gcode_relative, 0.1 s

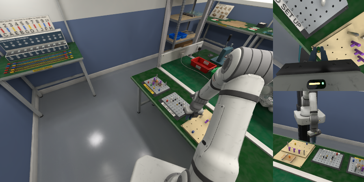R 520 -53 830, -1 0 -100, 32 -95 0, 13. Base. Camera 0 175 1551, 66 22 -72, 31 -95 0

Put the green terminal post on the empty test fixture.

G91 G1 X14.4 Y14.7 Z-0.9 A0.0 B0.0 C0.0 S6.6
